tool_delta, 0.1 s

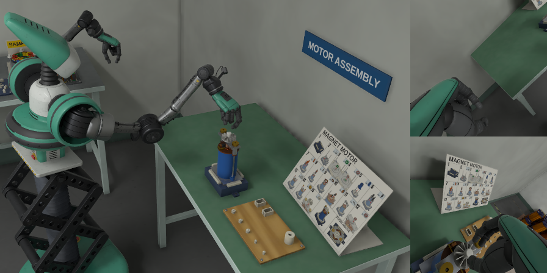R 126 873 1454, 3 100 -1, 81 -3 -58, 23, tips 15 28 124, 24 66 125, 6 66 125, -10 40 66, -21 40 59. L -402 822 1907, -1 100 0, -97 -1 -26, 8, tips 15 -31 124, 15 -63 126, 7 -44 74, -10 -40 66, -22 -39 59. Base. Camera 1161, 2 54 84, 100 -3 0

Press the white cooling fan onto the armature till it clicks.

R500501458500500500499t500500500i500500500m500500500r500500500l500499501 L500500500500500500499t500500500i500501499m500500500r500500500l500500499 B500500500
